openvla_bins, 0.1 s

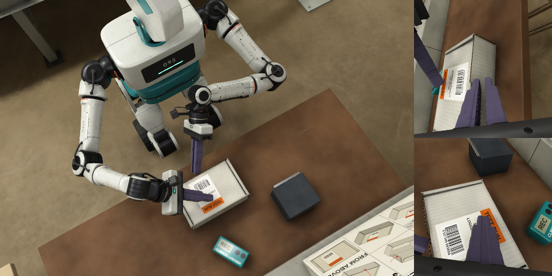R 4 194 1250, 76 20 61, 3 94 -35, 0. L -38 109 1328, -5 97 22, -47 -22 86, 9. Base. Camera 1330, -5 -35 -93

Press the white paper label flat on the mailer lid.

130 133 129 128 128 128 0 128 128 128 128 128 128 19 128 128 128
